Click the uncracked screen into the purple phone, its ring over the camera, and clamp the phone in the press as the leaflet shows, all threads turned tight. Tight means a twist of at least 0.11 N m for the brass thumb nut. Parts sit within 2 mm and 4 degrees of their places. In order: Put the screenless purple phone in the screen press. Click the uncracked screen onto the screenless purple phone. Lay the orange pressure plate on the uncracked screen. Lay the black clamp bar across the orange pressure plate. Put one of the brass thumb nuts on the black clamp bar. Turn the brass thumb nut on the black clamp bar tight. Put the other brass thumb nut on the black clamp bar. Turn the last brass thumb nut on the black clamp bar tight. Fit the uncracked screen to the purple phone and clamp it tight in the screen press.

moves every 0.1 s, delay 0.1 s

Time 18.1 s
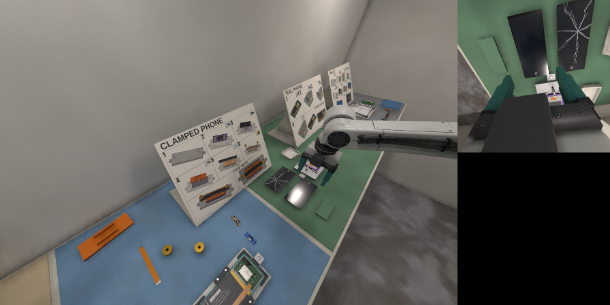C541 R576615350500600500431500573081e634535289 E456540

hold
hold
hold
R498513498
R496525496
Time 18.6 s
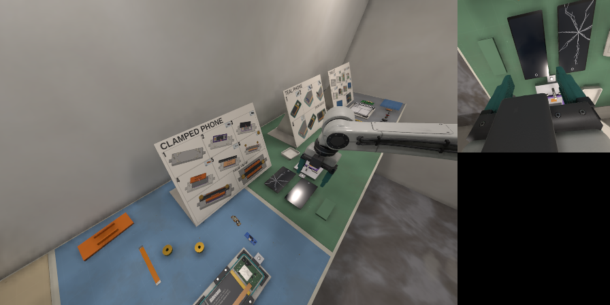C541 R576617349500600500431500573081e633537289 E456540

R496533496
R498532498e496518502
R498526499
R499516500
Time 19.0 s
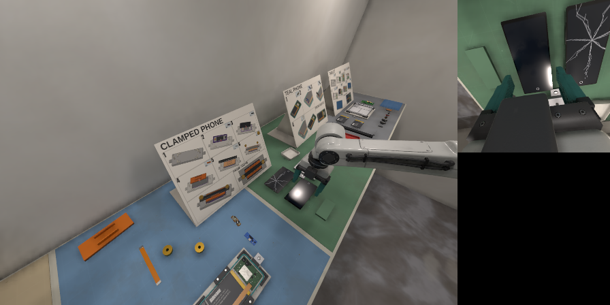C541 R575629348500600500431500573081e632544290 E456540

hold
R500501500
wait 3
R500500500500500500460
R500500500500500500460
R500500500500500500460
hold
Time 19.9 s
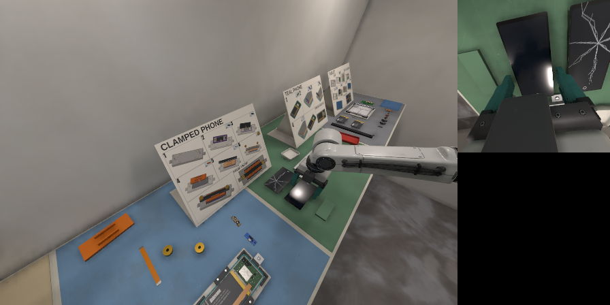C541 R574633348500600500431500573081e632547290 E456540

hold
R500499499500500500460
R500499499500500500490
R500499500500500500490
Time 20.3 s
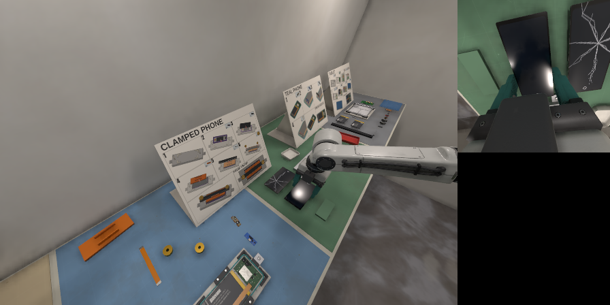C541 R574633348500600500431500573067e632547290 E456540

R500500500500500500490
hold
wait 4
R500490500
R500479501
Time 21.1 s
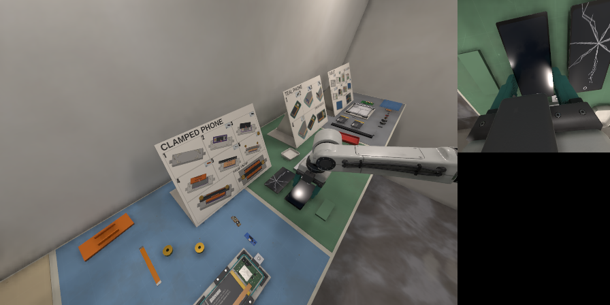C541 R574631348500600500431500573066e632546290 E456540

R502465502
R504456505
R514458518
R524468534
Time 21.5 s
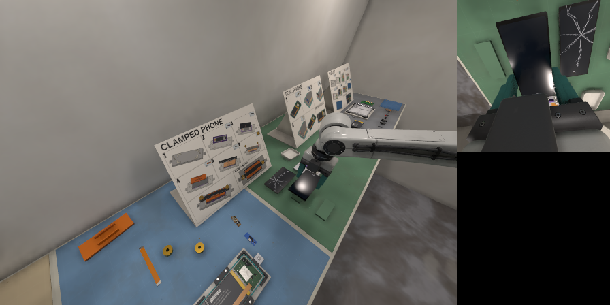C541 R577615352500600500431500573066e633536290 E456540

R532482544e493487512
R534491548e490494516
R536497549e487500520
R536500549
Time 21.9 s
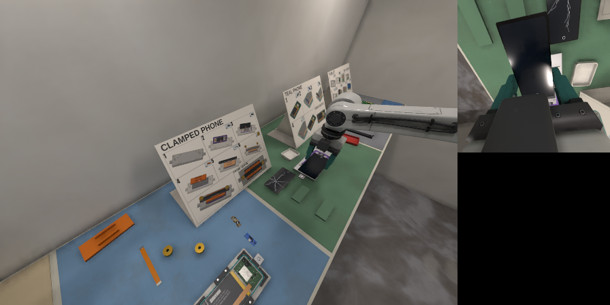C541 R591610371500600499431500573066e629533296 E456540

R536501549
R534508547e477509527
R527523537e477516524
R518537525e479523519
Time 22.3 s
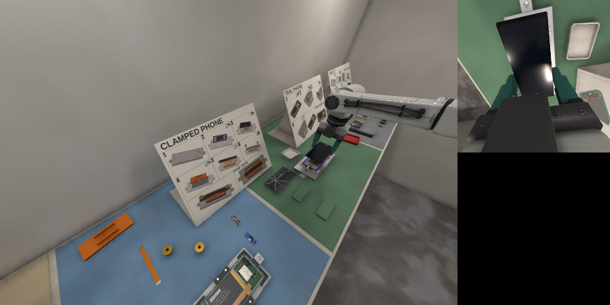C541 R603612388499600499431500573066e623536304 E456540

R509538512e486523511
R503527504
R501514500
hold
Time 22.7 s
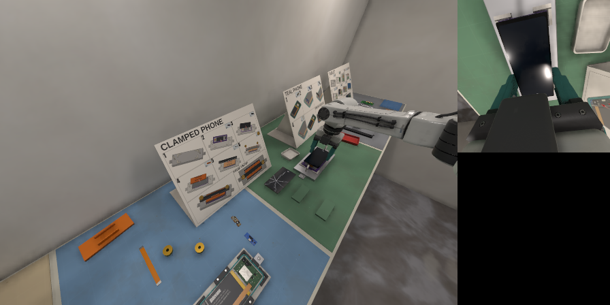C541 R607626392500600500431500573066e616545310 E456540

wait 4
R500500499
hold
R500500500
hold
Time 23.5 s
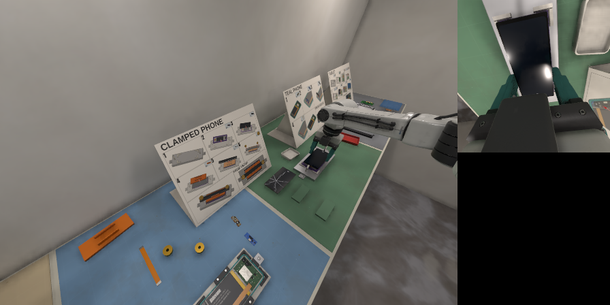C541 R607626392500600500431500573066e616545310 E456540

hold
hold
R500504500
R500507500
R499507500
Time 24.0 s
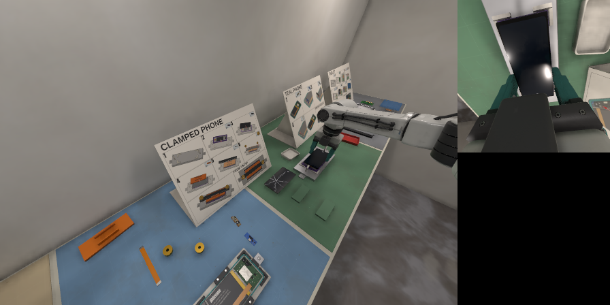C541 R607627392500600500431500573066e616546310 E456540

R499505500
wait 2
R500501499500500500510
R500501499500500500508
hold
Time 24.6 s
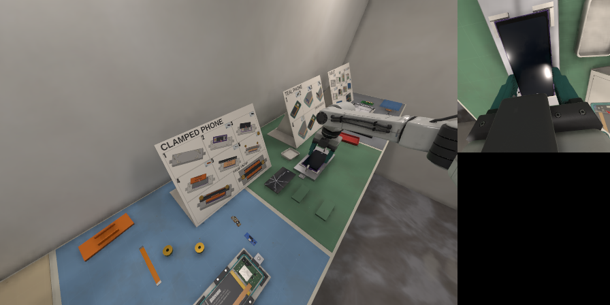C541 R607629392500600500431500573066e616547310 E456540

hold
hold
R500501500
hold
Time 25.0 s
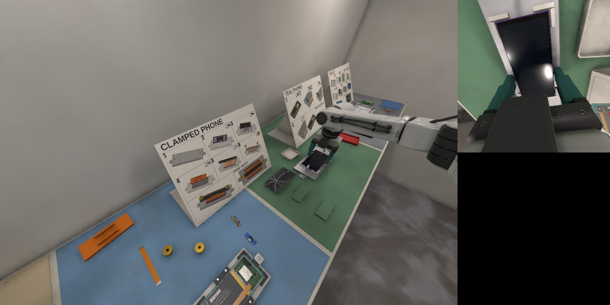C541 R607629392500600500431500573074e616547310 E456540

hold
R498495497
R495491495500500500469
R492492492
R491497491
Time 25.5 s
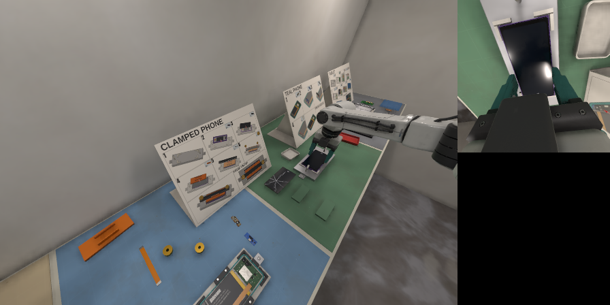C541 R605627390500600500431500573056e618546308 E456540

R493499493
hold
hold
R501500500500500500496
hold
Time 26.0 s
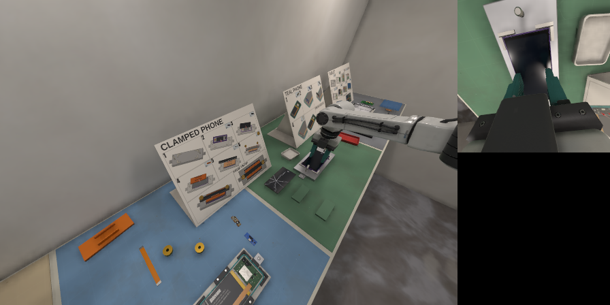C541 R603627389500600500431500573043e619545307 E456540

hold
hold
R500500500
R500504500
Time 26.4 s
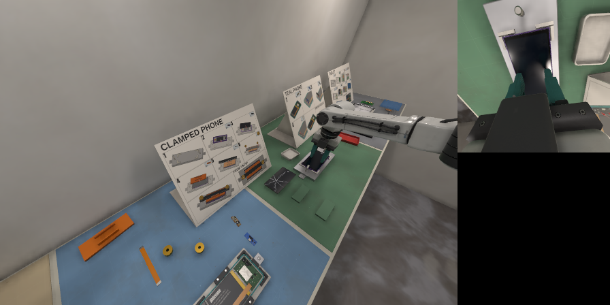C541 R603627389500600500431500573039e619545307 E456540

R500507500
R500509500
R500509500e498502501
R500512499
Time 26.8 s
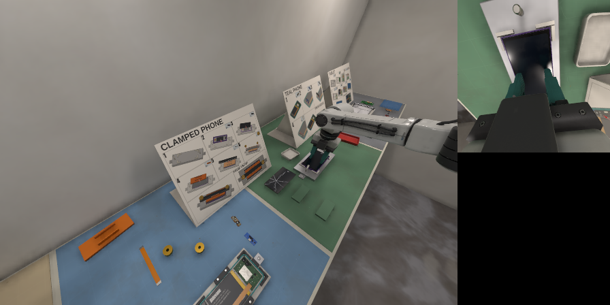C541 R603629389500600500431500573039e618547308 E456540

R499515499
R499515499
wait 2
R499503499
R498490498500501500500
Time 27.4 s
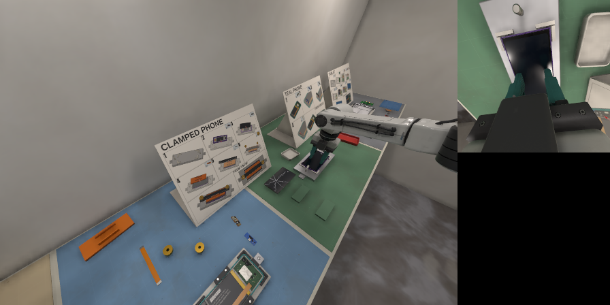C541 R603629389500600500431500573039e618547308 E456540

R490470493500505500500
R481455488501509500536e513471491
R467460480500515500500e512472490
R456473472500520501500e510481491
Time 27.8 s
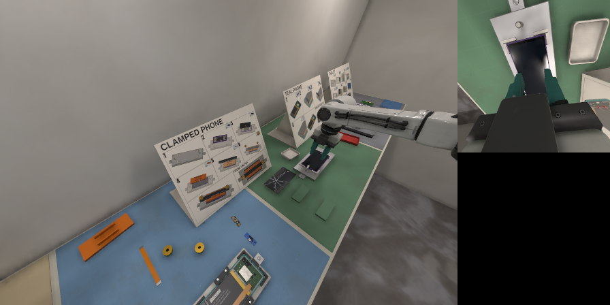C541 R599619386500600501436500577039e621540305 E456540

R449485468500522501500e506491494
R448492467499524500500e502495498
R446496467499524500500e499498501
R446500466499524500500e495502506
